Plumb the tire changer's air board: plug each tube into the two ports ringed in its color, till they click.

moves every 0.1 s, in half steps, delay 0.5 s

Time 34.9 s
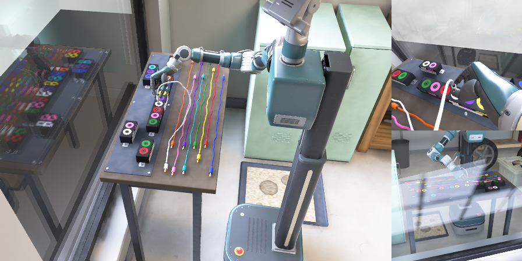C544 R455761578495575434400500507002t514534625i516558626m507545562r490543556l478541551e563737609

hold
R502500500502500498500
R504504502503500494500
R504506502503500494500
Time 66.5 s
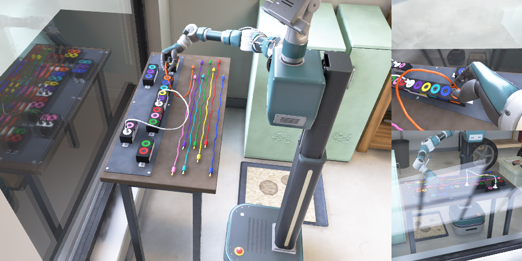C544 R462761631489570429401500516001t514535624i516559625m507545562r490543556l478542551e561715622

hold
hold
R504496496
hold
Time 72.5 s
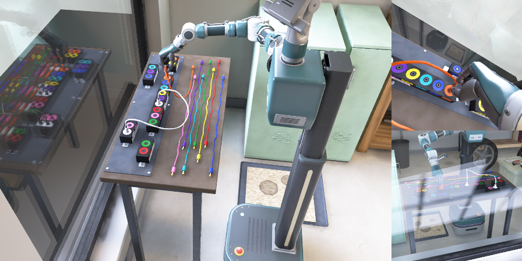C544 R461761629498599485401500516000t515538623i516554625m506544572r490540563l479539557e568704627

Rt500506498r499501499l500500499
Ri501494498m500500498r499501498
Rt500504499i501495499m500500499r500500499
R502500498t500503499i500496499
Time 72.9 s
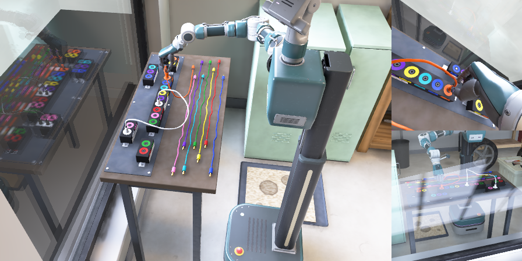C544 R461761629499600492401500516000t515538624i516555625m506544568r490541560l479540555e568703627

R502502498i500497499m500500502r500500502l501500501
Rt500503499r500500502l501499502
Ri500498499m500499503r500499502
Rt500502500r500499502l500499502
Rm500500502
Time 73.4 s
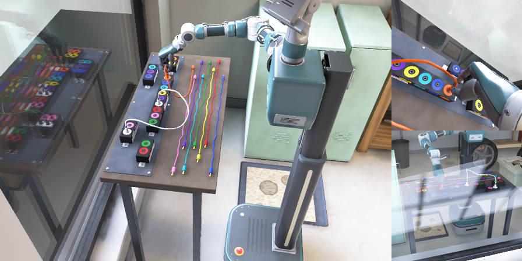C544 R461761629499600492401500516000t515537624i516554626m506544567r490542559l478540554e568703627

R502504498i500498500m500500502r500500502
R502510498l500500501
R504516498
R504518498m500500501r500500501
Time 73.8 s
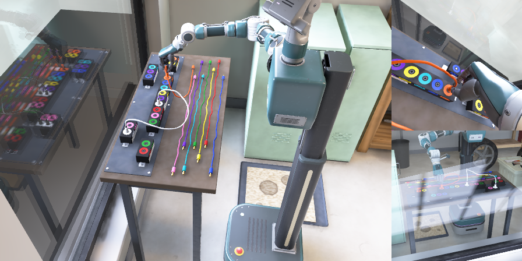C544 R461761629499600492401500516000t515537624i516555626m506544569r490541561l479540556e568703627

R504518498l501500501
R506522495
R506526495
R508530495500500498500
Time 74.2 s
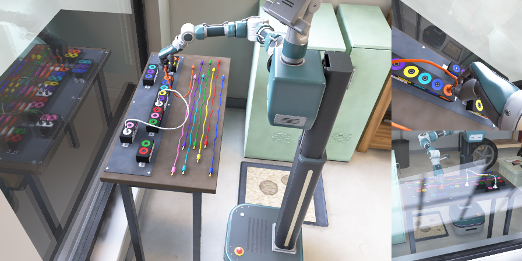C544 R461762629499600492401500516000t515536625i516556626m506543572r490541563l478539557e568704627

R508534495
R508534495
R508536495
hold
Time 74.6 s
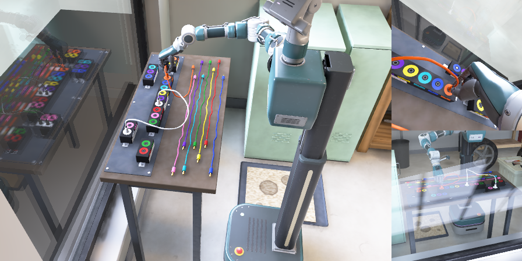C544 R461763629498600492401499516000t515536625i516555626m506543572r490541564l479539558e568704627

hold
R504518498i500498499m500500501
R502504498t501499500i500502500r500500501l500500501
R500500498t500495500i499506499m500500502
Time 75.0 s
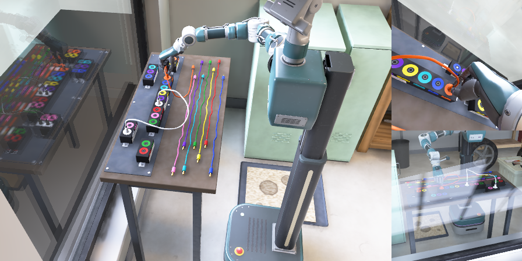C544 R461764630496600492401498516000t515536625i516555626m506543572r490541564l479539558e568705627

Rt500494500i499507500r500500501l500500501
R504498496t500495500i499507500
R504492496t500496500
R504482498t500499500i500501500
R502472498
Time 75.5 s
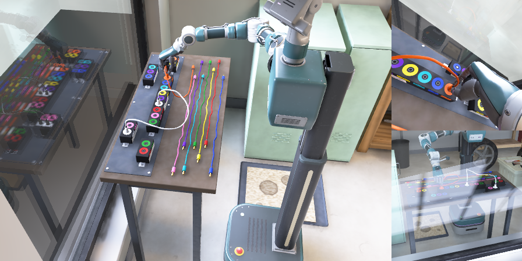C544 R461764630498600491401499516000t515536625i516556626m506543573r490541565l479539559e568705627

R502460500t500501500e500482504
R500448500
R502434500506500499500
R504424498512498499500
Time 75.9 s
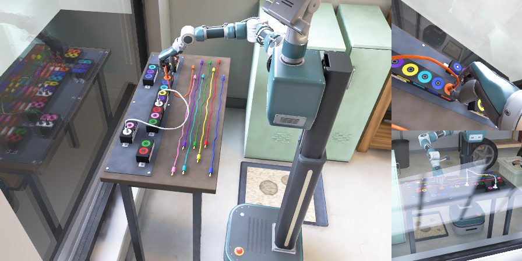C544 R461764630499600492401500516008t515530625i515563626m506543575r490541566l479539559e568705627

R517412508526498497500
R533408527538496494500
R560430554548494493500
R580462577554494493500
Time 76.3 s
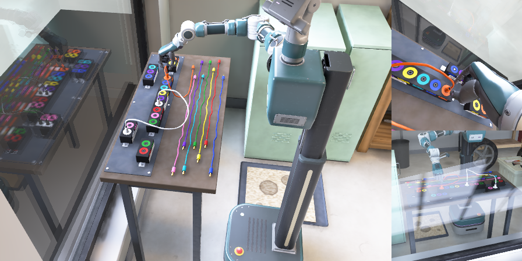C544 R461757630499600492401500516008t515530625i515563626m506543575r490541566l479539559e568701627

R593492589558494494500
R593508589560492496500
R588538582560492496500
R575568571556494497500
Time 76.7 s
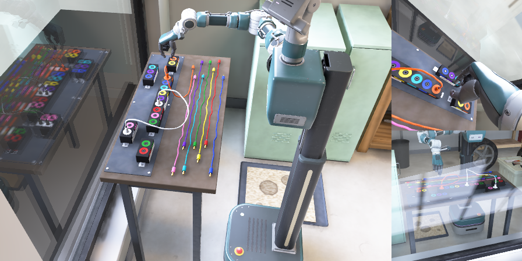C544 R464740634501600508401499514008t515530625i515563626m506543575r490541566l479539559e571696629

R553600545546494498500
R528616523538494498500
R511612507524496500500
R504594502
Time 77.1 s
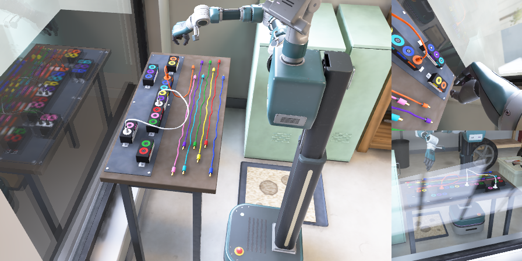C544 R481736652503589546400498509008t515530625i515563626m506543575r490541566l479539559e586686630

R502572498
R502552496
R502528498
hold
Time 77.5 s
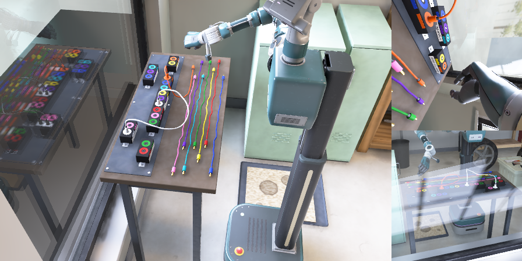C544 R493753664502569572400498504008t515530625i515563626m506543575r490541566l479539559e591684630

hold
hold
hold
hold
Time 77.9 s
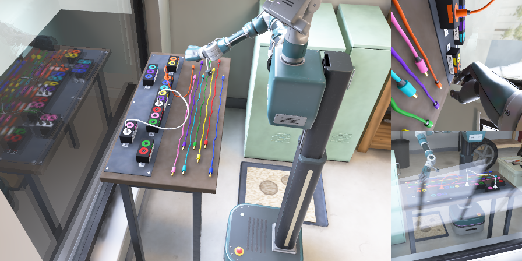C544 R493770665501566576400498504008t515530625i515563626m506543575r490541566l479539559e586691630

R500496498
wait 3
R502514498500498500500
R502532498
R504540498
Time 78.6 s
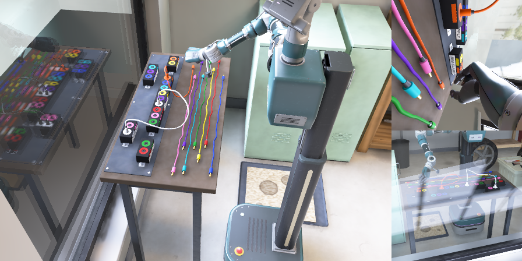C544 R493771665501565576400498504008t515530625i515563626m506543575r490541566l479539559e586692630

R502532498
R502524498
R502520498
R502516498
R502512498
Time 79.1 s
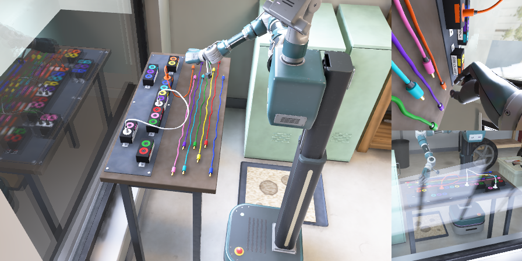C544 R493774665501566575400498503008t515530625i515563626m506543575r490541566l479539559e585694630

R502508498
Rt501500500
R502504498t502500500
Ri500501500
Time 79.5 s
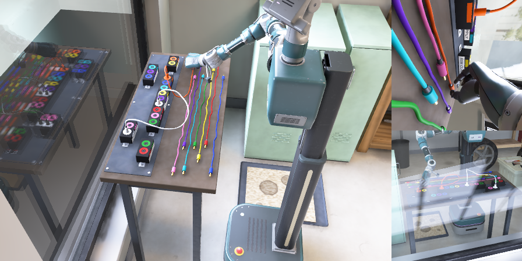C544 R493780665501566575400498503008t515530625i515563626m506543575r490541566l479539559e583697629

hold
Rt503500500
Rt502503500i500497500
Rt502505500i501495500
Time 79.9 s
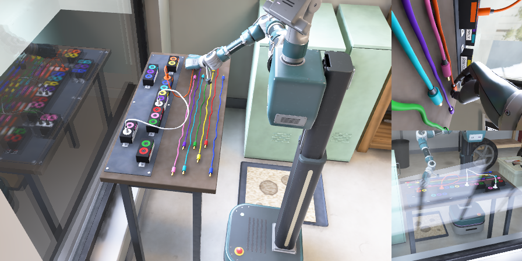C544 R493781665501565576400497503008t513530624i515563626m506543575r490541566l479539559e583698629

Ri501494500
Rt502506500i501493500
Rt501505500i501492499
Rt501505498i501492497
Rt502515494i503482493m500500497r500500498l500500498
Rt504525490i505474488r500500497
Rt504526489i506471486m500500497l501500497
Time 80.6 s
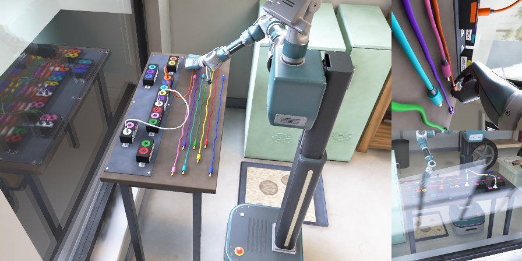C544 R493781665500565576400497503004t514533625i515561626m506543575r490541566l479539559e583698629

Rm500500497r500500497
Rm500500497r500500497l501501497
Rm500500497r500500497
Rm500500497r500500497l500500498
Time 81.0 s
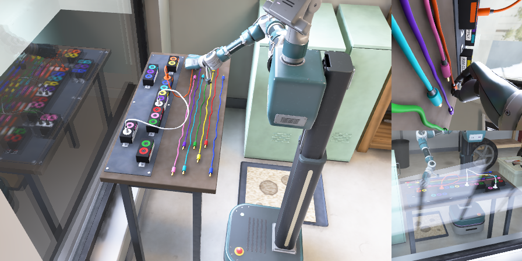C544 R493781665500565576400497503001t514535624i516559626m506543574r490541565l479539559e583698629

Rm500500497l500500498
R504498498m500500497r500501497l500500498
R502486498
R500460498496502500500m500500497l500501499
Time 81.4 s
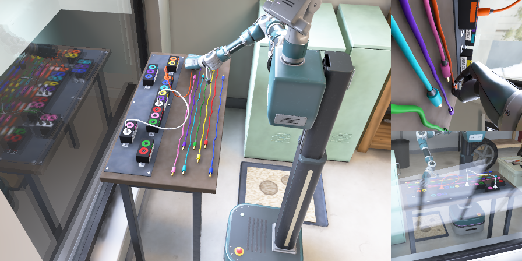C544 R493781665500565576400497503000t514536624i516559626m506544570r490540561l479539556e583698629

R498432500490506501500t503518493i504478491r499501499l500501499
R500414502474514503500t502511497i503485495m500501498
R500412504460522504500r499501499l500501499
R499414506450526507500t502513496i502484494r500501499
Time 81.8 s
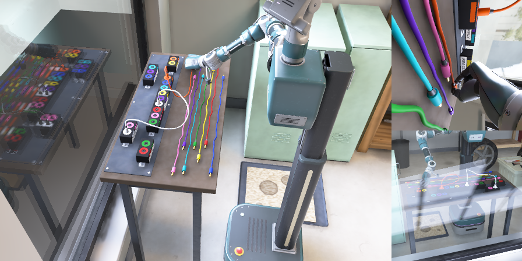C544 R493781665500565576400497503000t514536624i516559626m506544566r491541558l479540553e583698629

R497422506448526507500t502513496i501486495
R497426506449526511500t502515495i501485494
R496430504449526513500t502513496i501487495
R493434507449526515500
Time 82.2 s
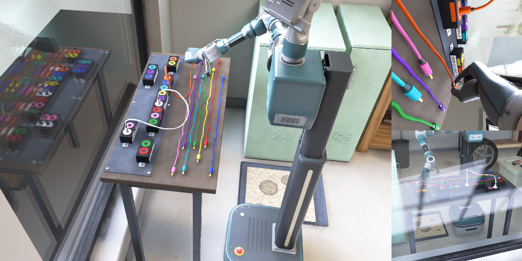C544 R493770665504571570400497508001t514536624i517559626m506544563r490542556l478541551e586692630

R485438510452526519500t503513496
R475446512452526521500
R467454515452526523500
R458470518454526525500
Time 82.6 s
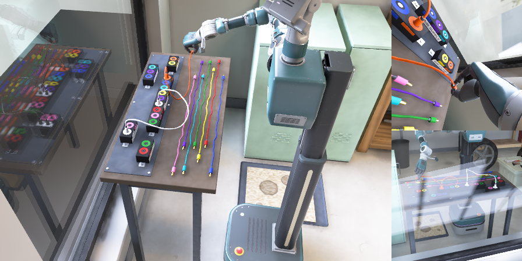C544 R492755666509591540404498526002t514535624i516558626m506545563r490543556l478542551e589685630

R450482521456526526500
R446498521459526528500e450530499
R446510521461526532500
R450528519463526534500
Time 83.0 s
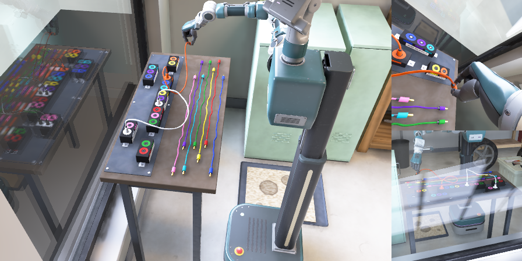C544 R488743667502600506410499544002t514535624i516558626m506545563r490543556l478542551e589685630

R459548516463526534500t502515495i502485495
R477568510471522529500
R490576505480516522500t502513495i502487495
R500568500491508513500
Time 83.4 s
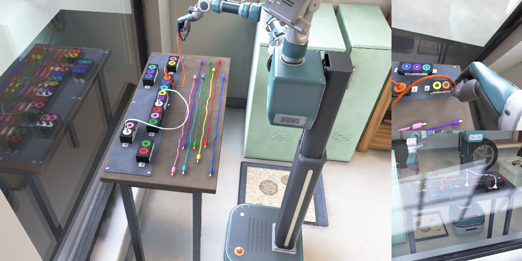C544 R478739671482595476420500560002t514535624i516558626m506545563r490543556l478542551e580690630

R504552496t503515495i503485494
R504534496500502500500
R502520496t503514496i502487496
R502508496
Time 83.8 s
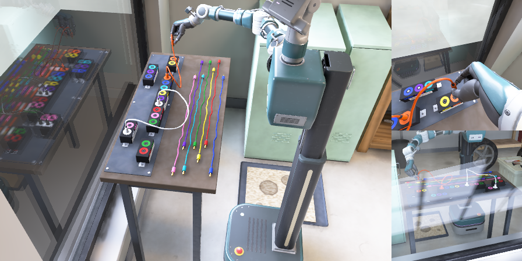C544 R468747674457580459431500573002t514535624i516558626m506545563r490543556l478542551e573698629

R502504496
hold
hold
hold
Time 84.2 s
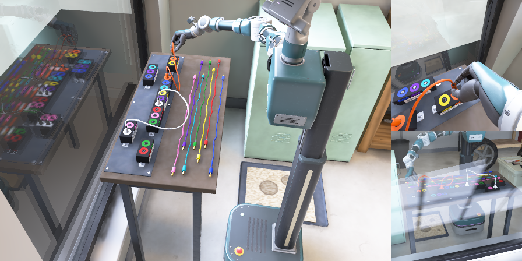C544 R468759674451576457434500575002t514534624i517558626m506545563r490543556l478542551e572704627

hold
hold
R504496496
hold
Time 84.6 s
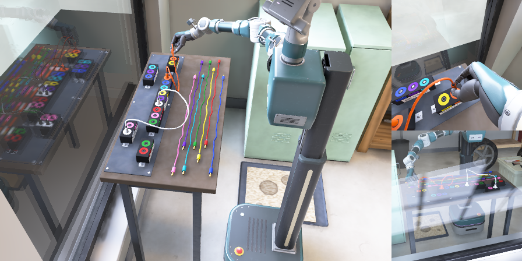C544 R467761674451576457435500576002t514535624i516558626m506545563r490543556l478542551e571705627

hold
hold
R504498496
R506502495496500500500
R506506497492500501500
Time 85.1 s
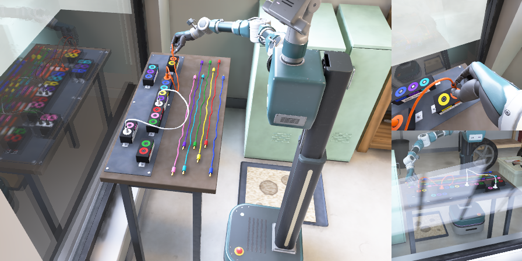C544 R467761674451576457435500576002t514535624i516558626m506545563r490543556l478542551e571705627

R506510497490500501500
R506508497
R504506496
R502502498500500500500
R500502496
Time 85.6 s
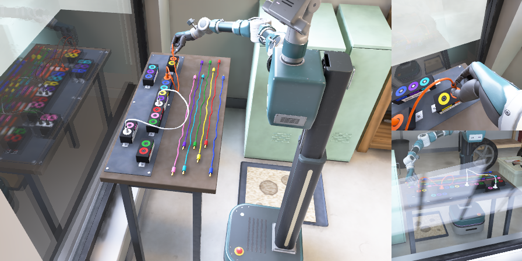C544 R468761674451576457435501576002t514535624i516558626m506545563r490543556l478542551e571705627

hold
R502502496
R502502498
R502502496
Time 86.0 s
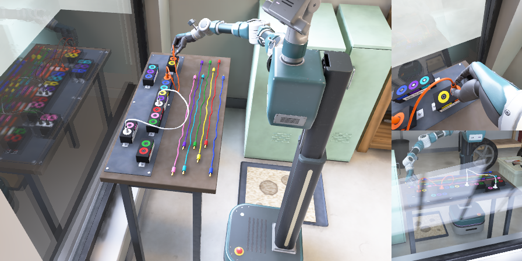C544 R468763674451573453434504575002t514535624i516558626m506545563r490543556l478542551e570707626

R502500496
R502502496
hold
R504502496
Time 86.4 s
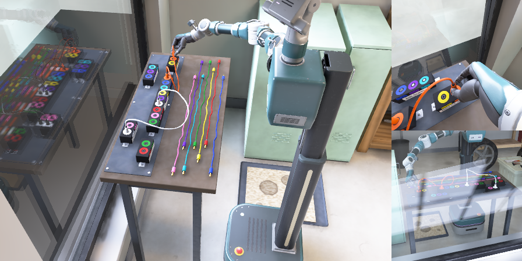C544 R468764674451573453434504575002t514535624i516558626m506545563r490543556l478542551e569708626

R504502496
R504502496
R502502496
R504504496
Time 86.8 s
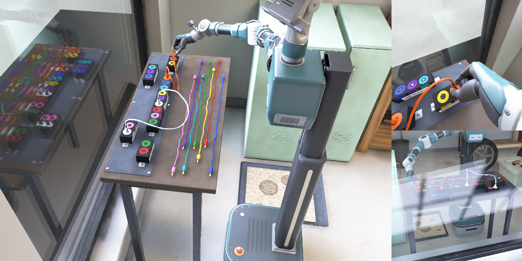C544 R468765674451573453434504575002t514535624i516558626m506545563r490543556l478542551e568709626

R504506496i503484494
R504506496t502517494i503482493
R502506496t503520493i504479491
Rt503522491i504477490
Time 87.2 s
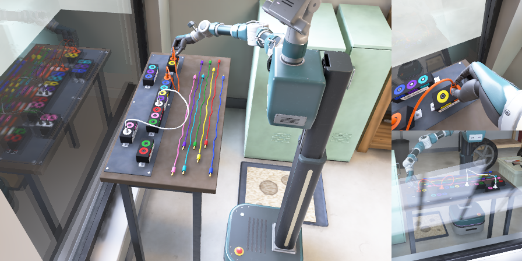C544 R468766674451573453434504575002t514535624i516558626m506545563r490543556l478542551e568709625

Rt503525490i499475488
Rt504527488i497473486
Rt507527489i503473487
hold
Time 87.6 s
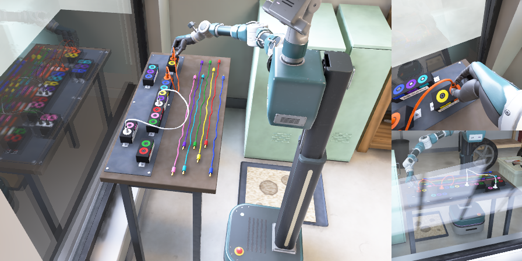C544 R468767674450573453434504575002t515535624i516558626m506545563r490543556l478542551e568710625

hold
hold
hold
hold
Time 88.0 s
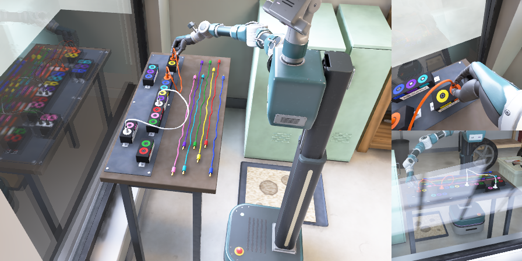C544 R468767674451573453434504575001t513536624i518557626m506545563r490543556l478542551e567710625

Rt508528488i504474487
R504502496t509534483i506468482
R503504494t510539478i508463477
R503506494i508462477
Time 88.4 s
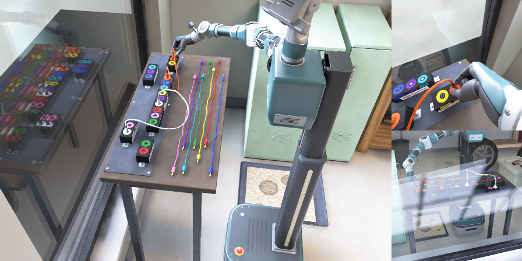C544 R468767674450573453434504575001t513535624i517557626m506545563r490543556l478542551e567710625

R503508494
R503512494
R503516494
R503518494
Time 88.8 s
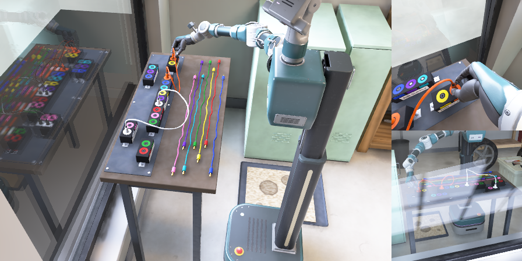C544 R468767674450573453434504575001t513535624i517557626m506545563r490543556l478542551e567710625

R503520492
R503520492
hold
R505516491
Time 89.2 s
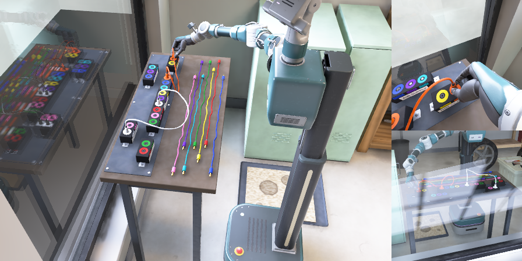C544 R468767674450573453435504576000t514536624i516558626m506545563r490543556l478542551e567711625

hold
hold
R503506494t504526488i505473487
R502500496t501506498i501493498
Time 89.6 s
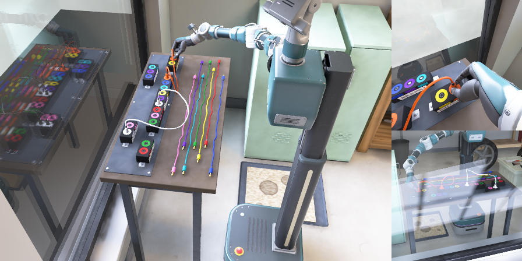C544 R468769674450573454435503576000t515536624i516558626m506545563r490543556l478542551e566712624

R502498496t500499500i500501500
R503496494i500502500
R503494494t500500499i499502500
R504490496t500499500i499502500
R506482499t500496500i499504499m500500502r500499502l500499501
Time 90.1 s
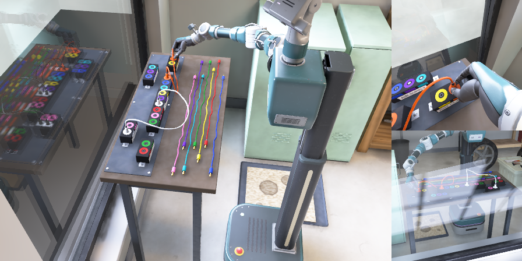C544 R468769675450573453435503576001t515536624i516558626m506545563r490543556l478542551e566712624

R510472503m500501504r500498506l501498505
R517460508i500502500m500500505r500499504l500499504
R521448514500498500500m500498508r500499503l501498504
R515434511502494498500i500499500r500499505l501499504e501468510
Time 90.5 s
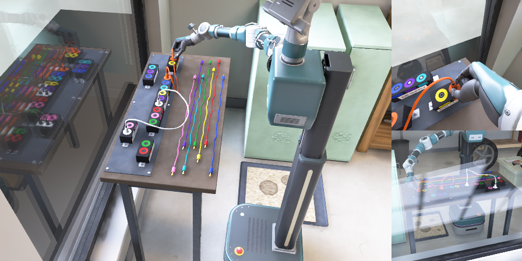C544 R468769674451573453434504575004t515534624i516561626m506545563r490543556l478542551e567711625

R506422501504488496500l501500504e493464509
R499400492507474493500t500500501m500500502r500501503e472464505
R498388482513458489500r500500502e452464499
R499402444517448488500l500500501
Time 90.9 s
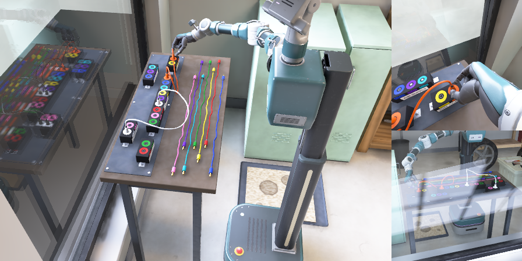C544 R470763676451573453434504575010t515530624i515565626m506545568r490541560l478540555e569709626

R498434402521442488500
R502466373525440490500
R503484361525436492500
R500496355526434495500m500500501
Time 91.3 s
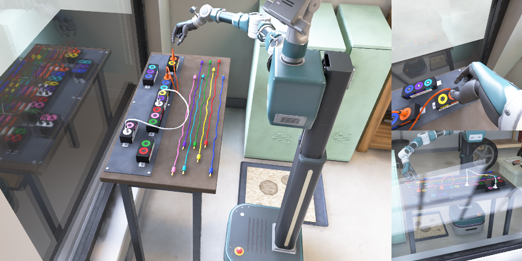C544 R471746677460577450425504566009t515530624i515564625m507543573r490541565l479539559e569701628

R500498357528432497500
R500500357528432501500e498496500
R503498361527430505500
R503498363525430508500
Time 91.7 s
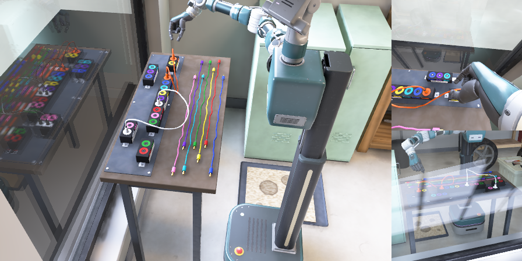C544 R471735658487587453405503532008t515530625i515564625m507543574r490540566l479539560e569695629

R505498365525430512500
R505498367523432514500
R508498371522432518500
R508498373520432520500
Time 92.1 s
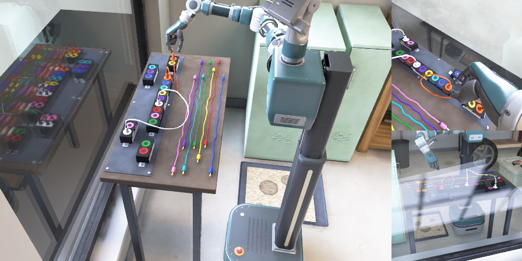C544 R472735630507595470401503486008t515530625i515564625m507543574r490540566l479539560e572694629

R508500373518430522500e465512491
R508500375514430523500
R508498375510432525500
R510500376509432527500
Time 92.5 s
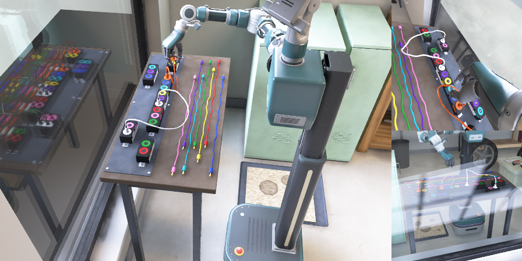C544 R473735604508599491419502441008t515530625i515564625m507543574r490540566l479539560e569696629

R512500378505432528500
R510502378501430528500
R510502378499430528500
R508502377495432527500e440530466
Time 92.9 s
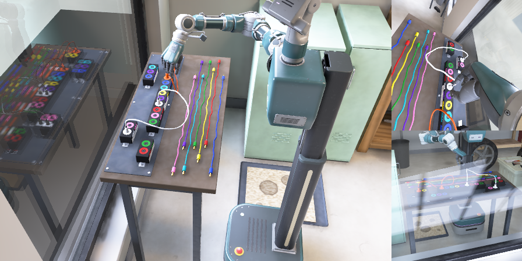C544 R474735580493600504457501410008t515530625i515564625m507543574r490540566l479539560e562698627

R508500377493432527500e436530460
R508500375488430525500e431534450
R508502373486430523500
R506502371482432522500
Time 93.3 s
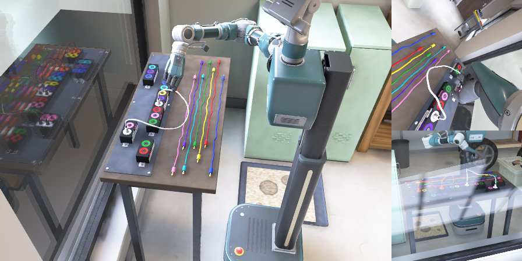C544 R475735555472596498504499400008t515530625i515564625m507543574r490540566l479539560e552704623

R503504369480432520500
R503504369479434516500
R504508371479436514500e428528398
R503536387477440512500e446532403
